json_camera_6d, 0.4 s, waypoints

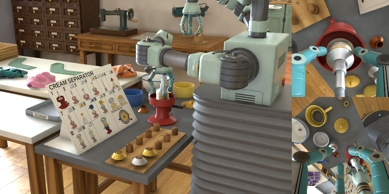R 226 -324 1899, 0 95 32, -1 32 -95, 39, tips 0 -28 146, 24 14 146, -24 14 146. L 77 -30 1770, 1 95 32, -93 -11 34, 64, tips 0 40 147, 35 -20 147, -35 -20 147. Base. Camera 675, 0 -95 -32
{"right": {"position": [0.226, -0.324, 1.899], "rotation": [1.000, -0.002, -0.007, -0.006, 0.316, -0.949], "gripper": 0.039, "thumb": [0.000, -0.028, 0.146], "index": [0.024, 0.014, 0.146], "middle": [-0.024, 0.014, 0.146]}, "left": {"position": [0.077, -0.030, 1.770], "rotation": [-0.358, 0.297, -0.885, -0.934, -0.107, 0.342], "gripper": 0.064, "thumb": [0.000, 0.040, 0.147], "index": [0.035, -0.020, 0.147], "middle": [-0.035, -0.020, 0.147]}, "base": [0.000, 0.000, 0.000]}

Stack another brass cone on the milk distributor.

{"right": {"position": [0.226, -0.323, 1.899], "rotation": [1.000, -0.002, -0.007, -0.006, 0.316, -0.949], "gripper": 0.040, "thumb": [0.000, -0.028, 0.146], "index": [0.025, 0.014, 0.146], "middle": [-0.024, 0.014, 0.146]}, "left": {"position": [0.077, -0.038, 1.768], "rotation": [-0.358, 0.296, -0.885, -0.934, -0.107, 0.342], "gripper": 0.068, "thumb": [0.000, 0.042, 0.147], "index": [0.036, -0.020, 0.147], "middle": [-0.036, -0.020, 0.147]}, "base": [0.000, 0.000, 0.000]}
